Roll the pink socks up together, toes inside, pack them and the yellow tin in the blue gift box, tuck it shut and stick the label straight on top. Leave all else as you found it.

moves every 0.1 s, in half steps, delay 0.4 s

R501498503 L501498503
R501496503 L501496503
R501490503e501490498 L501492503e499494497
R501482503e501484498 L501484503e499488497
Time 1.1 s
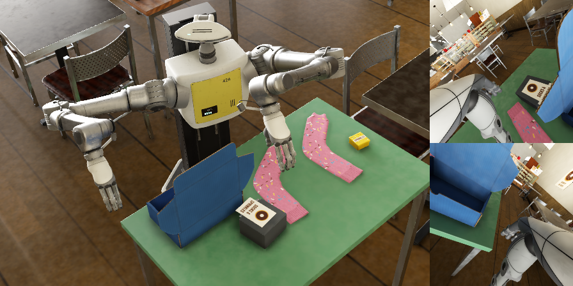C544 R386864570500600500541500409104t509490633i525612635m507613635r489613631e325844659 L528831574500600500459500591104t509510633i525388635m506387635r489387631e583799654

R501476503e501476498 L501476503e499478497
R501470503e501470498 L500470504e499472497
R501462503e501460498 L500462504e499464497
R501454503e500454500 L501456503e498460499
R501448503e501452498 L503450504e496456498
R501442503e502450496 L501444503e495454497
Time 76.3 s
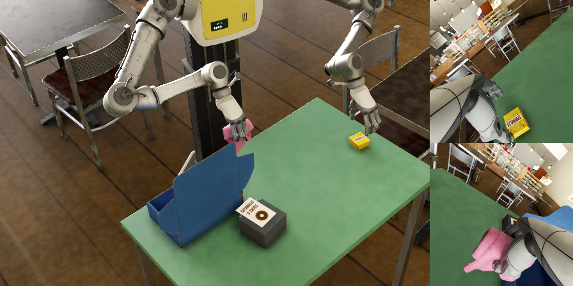C544 R497843617500600500547500412027t515528634i525573635m507571636r489567632e402790609 L612860638500600500451500587079t511497634i525401636m507401636r489401632e632797743

hold
hold
hold
hold
hold
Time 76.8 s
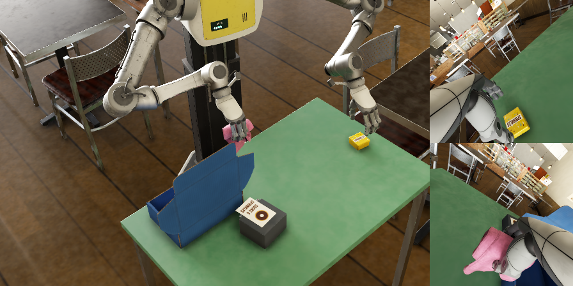C544 R497843617500600500547500412027t515528634i525573635m507571636r489567632e402790609 L612860638500600500451500587079t511497634i525401636m507401636r489401632e632797743

hold
hold
hold
L498532504
L499564506
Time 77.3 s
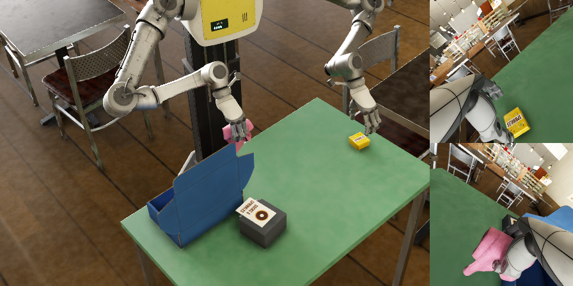C544 R497843617500600500547500412027t515528634i525573635m507571636r489567632e402790609 L612860638500600500451500587079t511497634i525401636m507401636r489401632e632797743

L498578508
L497570505e479534497
L496554503
L499536502
L498526504
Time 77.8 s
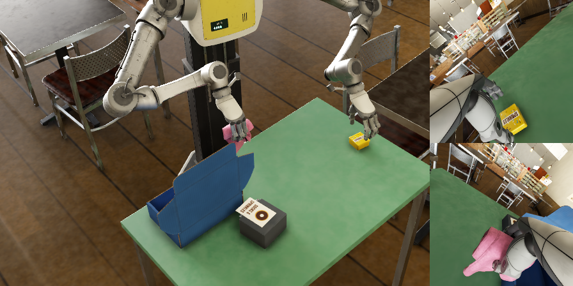C544 R497843617500600500547500412027t515528634i525573635m507571636r489567632e402790609 L612870639500600500451500587079t511497634i525401636m507401636r489401632e628803744

L499522502
L499514502
hold
hold
Li500501500m500501500r500501500
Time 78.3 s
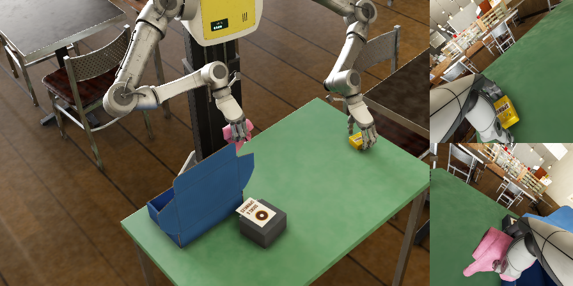C544 R497843617500600500547500412027t515528634i525573635m507571636r489567632e402790609 L612881639500600500451500587079t511497634i525401636m507401636r489401632e625808744

Lt501497500i500504500m500505500r500504500
hold
Li500504500m500505500r500504500
Lt501497500i500504500m500505500r500504500
Lt501497500i500504500m500505500r500504500
Lt501496500i500504500m500505500r500505500
Lt501496500i500504500m500506500r500505500
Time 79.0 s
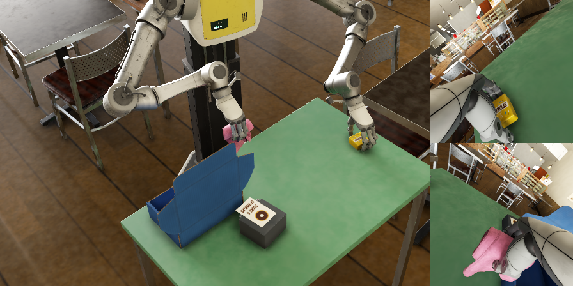C544 R497843617500600500547500412027t515528634i525573635m507571636r489567632e402790609 L612882639500600500451500587072t511494634i525405636m507406636r489405632e625808744

Lt501496500i500505500m500506500r500505500
Lt501496500i500505500m500506500r500505500
Lt501496500i500505500m500506500r500505500
Lt501496500i500505500m500506500r500505500
Lt500501500i500505500m500501499r500505500
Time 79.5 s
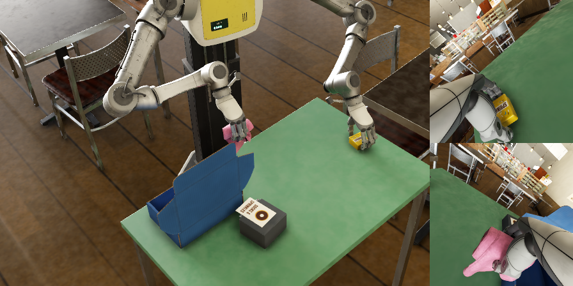C544 R497843617500600500547500412027t515528634i525573635m507571636r489567632e402790609 L612882639500600500451500587060t512489634i525412636m506414636r489412632e625808744

Li500505500r500506500
Li500502500r500506500
Lt501492500i500502500m500503500r500501500
Lt501485499i500504499m500505499r500501499
Lt501482498i499507498m500506499r500503499
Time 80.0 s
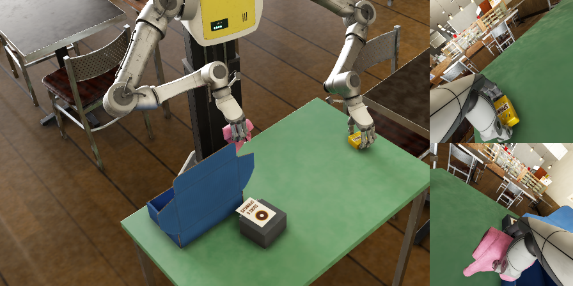C544 R497843617500600500547500412027t515528634i525573635m507571636r489567632e402790609 L612882639500600500451500587054t512489634i525419636m506418635r489419632e625808744

Lt501484498i499508498
Lt501484499i499509499m500506499
Lt501484499
Lt501484499m500506499
Lt501484498
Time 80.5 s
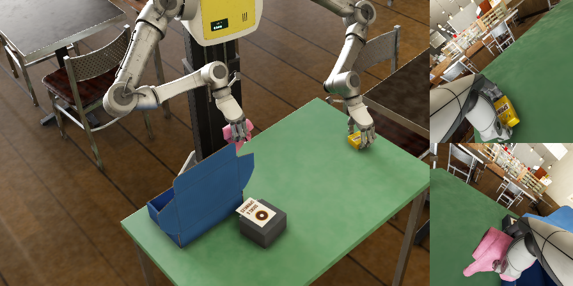C544 R497843617500600500547500412027t515528634i525573635m507571636r489567632e402790609 L612882639500600500451500587051t512487634i525419635m506419635r489420631e625808744

Lt501483498
Lt501483498
Lt501483498
Lt500483498
Lt500483498
Lt500483498
Lt500483498
Lt500483498
Lt500483498
Lt500483498
Lt500484498
Lt500484498
Lt500483498
L500498500t500483498
Lt500483498
Lt500483498
Lt500483498
Lt500483498i500508498
R519506491502492501500 L499480502t500483498
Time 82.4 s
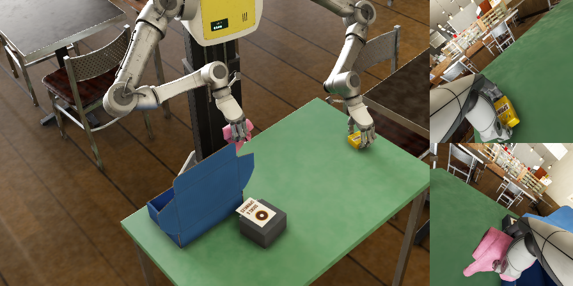C544 R497843617500600500547500412027t515528634i525573635m507571636r489567632e402790609 L612882639500600500451500587051t512488634i524420636m507420635r489420631e625808744

R560516475508480502500e542482476 L499448502t499483498
R589518471512474503500e565478466 L497422501t499483499
R592512484510474502500e574486471 L498414499t499483498
R573502514504488500500e569508484 L491420500500502500500t499483498
R554490545497506496500e575530496 L479426501500504500500t499483498i499507499
R538482569491522496500 L466438502501512498500t499483498
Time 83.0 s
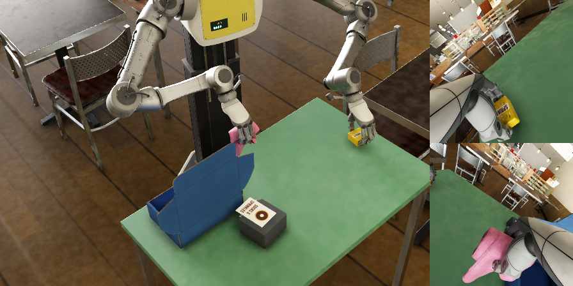C544 R508846614498600504556505417027t515528634i525573635m507571636r489567632e409788605 L612873639500600500451500587051t512488634i525420635m507420635r489420631e628804744

R531480583488526497500 L453452500503524499500t499483498
R522482570490522498500 L444464498502534501500t499483498
R513490539495512497500 L434474495501538503500t499483498
L425480495500538500500t499483498
L421480494500538500500t499483498e506490474
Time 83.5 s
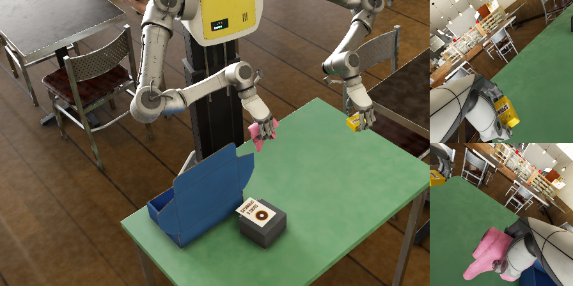C544 R522844627499600502550502413027t515528634i525573635m507571636r489567632e430796605 L605856639501600500461500592051t512488634i525420635m507420635r489420631e632796743

L422482496500538500500t499483498e506488469
L424482497499538502500t499483498
L424482497499538502500t499483498
L424480497502536501500t499483498
R497498501 L424480497502536501500t499483498
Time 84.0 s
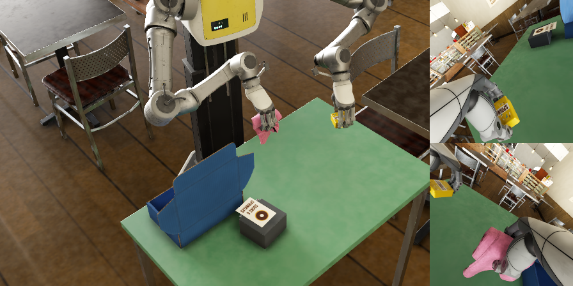C544 R523843629500600500547500412027t515528634i525573635m507571636r489567632e435800607 L587851637501600500494500600051t512488634i525420635m507420635r489420631e634793738

L425480495499538502500t499483498
L423482495499538502500t499483498
L422482496500538500500t499483498
L424482497502536501500t499483498m500506498
L424480497502536501500t499483498
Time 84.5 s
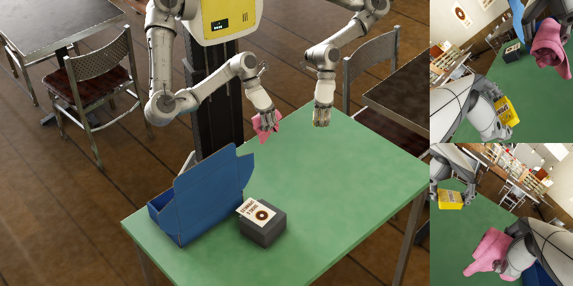C544 R524843629500600500547500412027t515528634i525573635m507571636r489567632e435800606 L568847636500600500527500596051t512488634i525420635m507420635r489420631e633792728

L441484499499530502500t499483498
L469490501t499483498
L490496502t498483498
Lt498483498
Lt498483498i500507499
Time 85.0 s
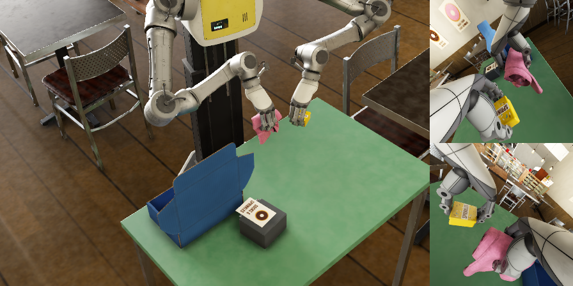C544 R523843629500600500547500412027t515528634i525573635m507571636r489567632e435800606 L551843635500600500553500585051t512488634i525420635m507420635r489420631e631791715

Lt498483498
Lt498483498
Lt498483498
Lt498483498 B499496502
Lt498483498 B498489506
Lt498483498 B497480511
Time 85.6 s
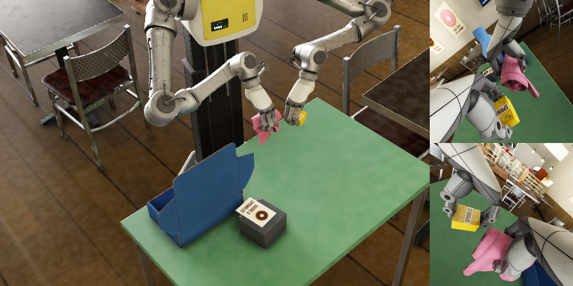C544 R523843629500600500547500412027t515528634i525573635m507571636r489567632e435800606 L550843635500600500554500584051t512488634i525420635m507420635r489420631e631791714

Lt498483498 B495471515
Lt498483498 B494463519
L494498499501500498500t498483498 B493455524
Lt498483498 B492448528
Lt498483498r500503500 B491442531
Lt498483498 B490437533
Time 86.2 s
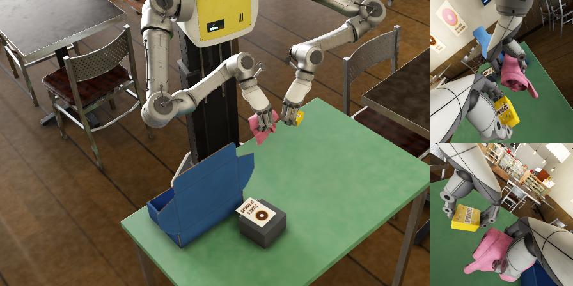C544 R517843628500600500550500414027t515528634i525573635m507571636r489567632e429800602 L543843635499600500550500586051t512488634i525420635m507420635r489420631e621791717

Lt498483498 B490433535
Lt498483498 B490430537
Lt498483498r500504499 B490427539
Lt498483498 B489425540
Lt498483498 B489426539
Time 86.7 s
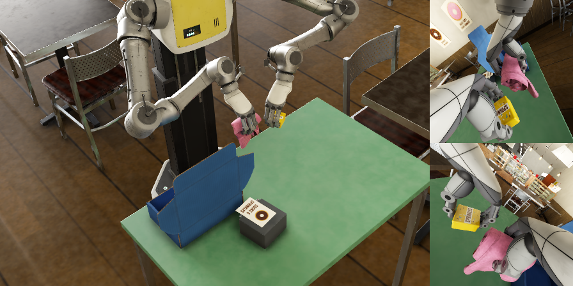C544 R501843624500600500559500419027t515528634i525573635m507571636r489567632e415800588 L527843634500600500542500591051t512488634i525420635m507420635r489420632e593791724

Lt498483498 B489427538
Lt498483498 B489428538
L499498502t498483498 B490431537
Lt498483498 B490435535
Lt498483498 B491440532
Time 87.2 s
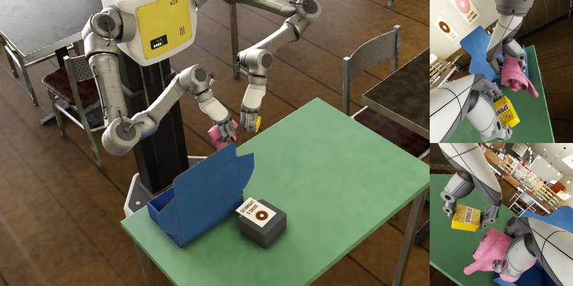C544 R480843616500600500569500428027t515528634i525573635m507571636r489567632e400800568 L504843630500600500529500596051t512488634i525420635m507420635r489420632e557791728

Lt498483498 B492446528
Lt498483498 B493452525
Lt498483498 B493459521
Lt498483498 B494467518
Lt498483498 B496475513
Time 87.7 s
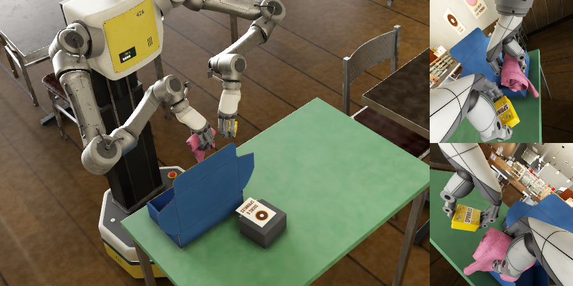C544 R462843607500600500578500437027t515528634i525573635m507571636r489567632e389800550 L485843623500600500517500599051t512488634i525420635m507420635r489420632e526790727

Lt498483498 B498484509
Lt498483498 B499493504
Lt498483498
Lt498483498
Lt498483498
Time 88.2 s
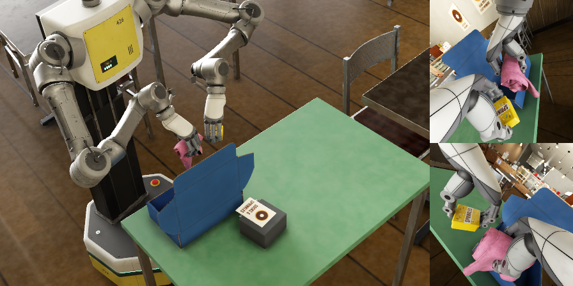C544 R453843600500600500582500442027t515528634i525573635m507571636r489567632e385800541 L474843618500600500510500599051t512488634i525420635m507420635r489420632e511790725

Lt498483498
Lt498483498
Lt498483498
Lt498483498
Lt498483498
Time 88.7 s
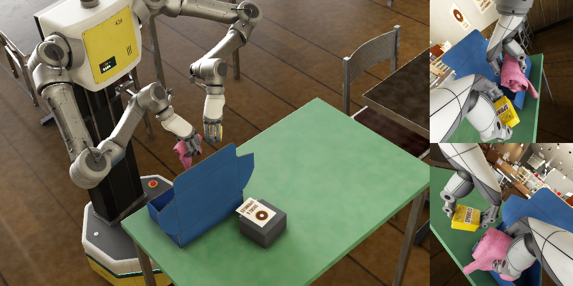C544 R453843601500600500582500442027t515528634i525573635m507571636r489567632e385800541 L475843619500600500510500600051t512488634i525420635m507420635r489420632e510790725

Lt498483498
Lt498483498
Lt498483498
Lt498483498
R496498480 L496498480t498483498
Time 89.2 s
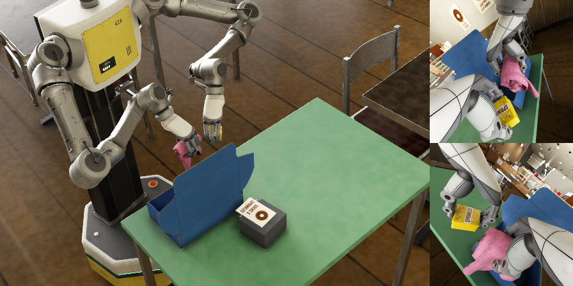C544 R453843601500600500582500442027t515528634i525573635m507571636r489567632e385800541 L474843618500600500510500600051t512488634i525420635m507420635r489420632e510790725

R493498439 L491496438t498483498
R489498402 L486496403t498483498
R486498385e414444444 L483496386t498483498
R484496384e413440450 L483496386t498483498
R486496389e418444459 L486494389t498483498r500503500
R488502399e425456471 L487500401t498483498
R493516412e440472483 L489514415t498483498
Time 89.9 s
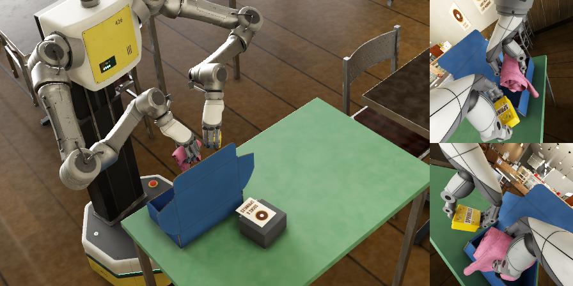C544 R452843587500600500582500442027t515528634i525573635m507571636r489567632e372793532 L473843605500600501510500599051t512488634i525420635m507420635r489421632e511794708

R497530430e457490493 L491532434t497483498r500504499
R501548452e475510501 L494550457t497483498
R503562470e488526507 L497564479t497483498
R504576486e498540514 L501576494t497483498
R504578497e500546518 L501582503498502499500t497483498
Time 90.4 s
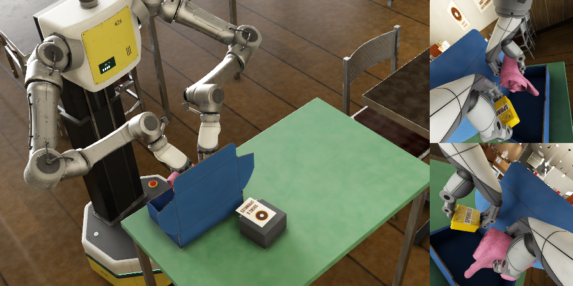C544 R450845561500600500582500443027t515528634i525573635m507571636r489567632e355783525 L470845579500600501510499599051t512488634i525420635m507420635r489420632e506796684

R498576504e501546521 L500578504t497483498
R497568507e500542520 L498570504498500499500t497483498
R492560512e500540520 L498562504t497483498
R490552513e499536517 L500552504t497483498
R492542512e500528513 L498540504t497483498
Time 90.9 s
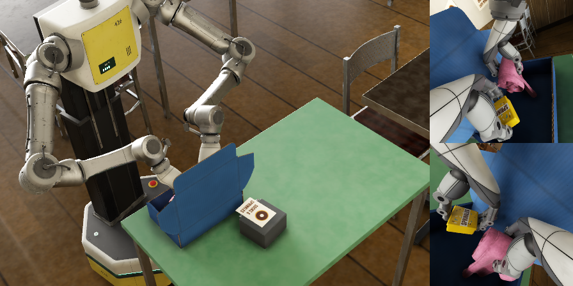C544 R451865555500600500582500443027t515528634i525573635m507571636r489567632e353792529 L469865574500600501511499599051t512488634i525420635m507420635r489421632e500806683

R496528509 L499526502t497483498
R497520507 L501518503t497483498
R497516507 L500514504t497483498
R497514505 L498512504t497483498
R497510505t500499500i500501500m500501500r500502500 L498510504t498491499i500504499m500503499r500502500
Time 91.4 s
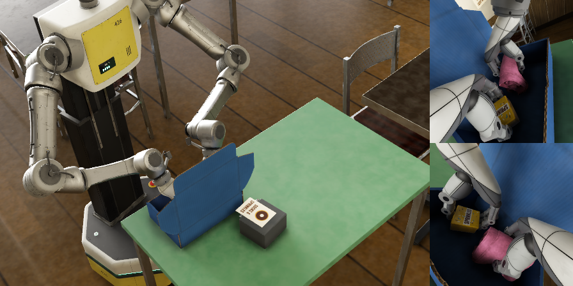C544 R449877556500600500582500442027t515528634i525573635m507571636r489567632e352800532 L469877574500600500511500599051t512488634i525420635m507420635r489421632e495812683

Rt498491501i500509501m500510501r500512501 L499504502t500499500i500501500m500501500r500501500
Rt497481500i500519500m500517500r500523501 Lt500501500i500499500m500499500r500499500
R499500502t497479500i500521500m500522500r500526500
Rm500517499r500518499 Lt500499500i500498500m500498500r500498500
Rt499493499r500510498 Lt500501500
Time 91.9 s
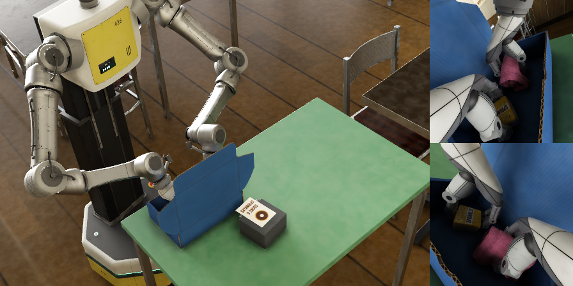C544 R449881557500600500582500442029t515528634i525574635m507571636r489568632e352802534 L469881574500600500511500599052t512488634i525420635m507420635r489420632e494814683

Rr500504499 Lt499504500i500495500m500496500r500495500
Lt499507500i500489500m500489500r500489500
Lt499508500i500487500m500486500r500486500
Lt499504500i500490500r500488499
Lt500501500r500494499
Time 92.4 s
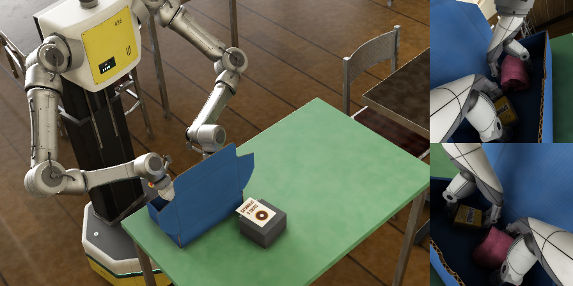C544 R448881557500600500582500442074t511506634i525596636m507596635r489596631e352802534 L469881574500600500510500599056t512490634i525418635m507418635r489418632e494814683

Lt500498500
Lt500497500
hold
hold
hold
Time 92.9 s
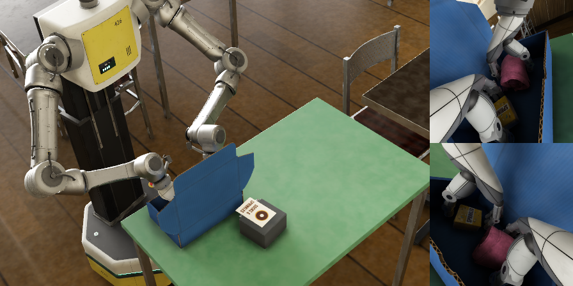C544 R449881557500600500582500442074t511506634i525596636m507596635r489597631e352802534 L469881574500600500511500599075t511495634i525404635m507404635r489403631e494814683

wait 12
R501498503
hold
R501496503
hold
hold
R501460503 L499460502
R501422503e504458478 L499422502
R499398502e505442471 L501398503
R496400503e504442473 L500400504
R496404500e500446476 L503400504
R492412494500496500500t500503500i500499500m500498500r500498500e493444477 L508406506500504500500t500499500i500502500m500502500r500502500
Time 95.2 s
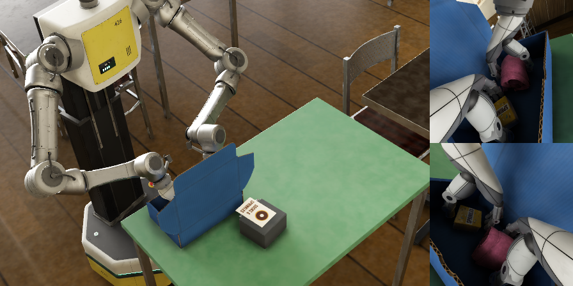C544 R449873557501600500582500442074t511506634i525596636m507596635r489597631e352798532 L469874574500600500510500599075t511495634i525404635m507404635r489403631e496811683

R484430488499486497500t501506500i500496500m500495500r500495500e471442477 L517414510494520493500t501496500i500505500m500505500r500505500
R478448485501474494500i500492500 L524424516489538486500t501492500r500505500
R475462484502466490500t501506500i500496500m500495500r500495500 L530434521485550480500t501496500i500505500m500505500r500505500
R472468480503462488500t501505500i500496500m500495500r500495500 L537438524483556479500t501496500i500505500m500505500r500505500
R468470478502460486500t500502500i500499500m500499500r500495500 L541440526482558478500t501496500m500505500r500505500
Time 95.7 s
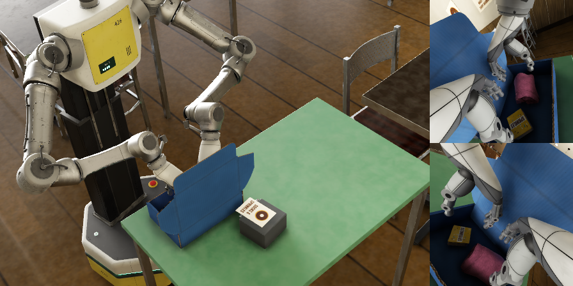C544 R448853556501600500583499444073t511507634i525596636m507595635r489596631e349784525 L471852575501600499513501599074t511495634i525405635m507404635r489404631e505797684

R469472477502460486500t500506500i500496500m500499500 L543440527483558479500t500499500i500501500m499500500
R467474476503460488500t500501500i500498500m500498500 L544440528483558479500t500495500i499503500m500501500
R470472475503460488500t500503500i500498500m500498500 L545440526483558479500t500499500i500501500m500501500
R473470474501460487500t500498500m500498500 L546444524483558479500t500498500i500502500m500501500
R476468476496458489500 L548448520483556479500i500499500m500501500
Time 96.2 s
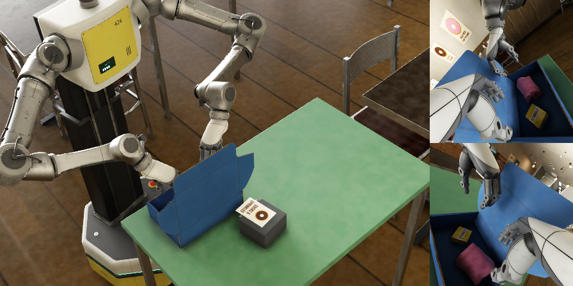C544 R441844551510599503596491472059t513514634i525589636m507589635r489588631e331770524 L480836579515597481556507583058t512487634i525412635m507412635r489412631e516776692

R480466477485454491500 L547456513484556482500
R483464481471452491500 L544466505489554486500
R484462482465450490500 L539478496494554493500
R484460482464448492500 L536488488498552499500
R487460481464448492500 L535496481502550501500
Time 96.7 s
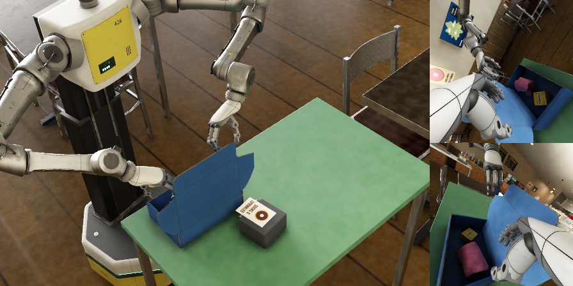C544 R435836545518598506598481508055t513515634i525587636m507587635r489588631e322753524 L491821584518589458590502544055t513485634i525414635m507413635r489413631e520756698

R489458481464448492500 L535500477502550501500
R489462481464448492500e532424506 L536502475500550500500e476514400
R491464481464448492500 L533502478500548500500e470506400
R495472478468448494500 L519500487500532500500
R499476475474448494500e529474500
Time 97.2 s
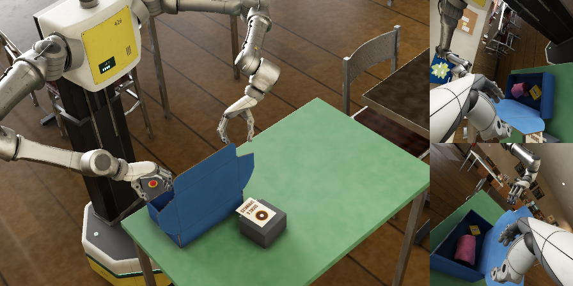C544 R432826539529595486582483555056t513515634i525587636m507587635r489588631e325733525 L500817581500586450600500499055t513485634i525413635m507413635r489413631e517762686

R503480470484448497500e532496493
R507486466493448501500e542514487
R513494462499446502500e558528481 L501498503
R517502459499446502500e565538480
R520504458499448502500e576542480
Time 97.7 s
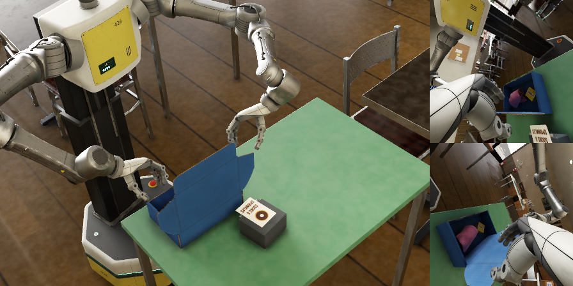C544 R431818531546586479543499590056t513515634i525587636m507587635r489588631e329723526 L505818577485586452596500472055t513485634i525413635m507413635r489413631e514762674

R518504462499452502500
R512502479499468502500
R505500494
R501498503
hold
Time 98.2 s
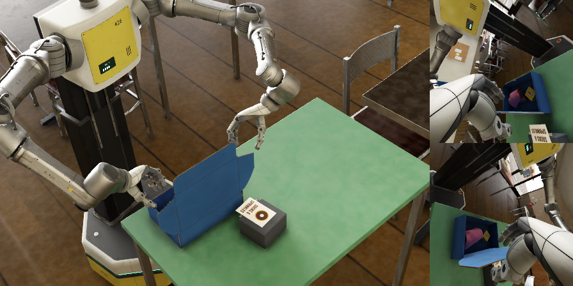C544 R435818522551586499503499600056t513515634i525587636m507587635r489587631e343731522 L505818576486586452596500472055t513485634i525413635m507413635r489413631e514762674

hold
hold
R501500503 L501500503
R501500503 L500500504
hold
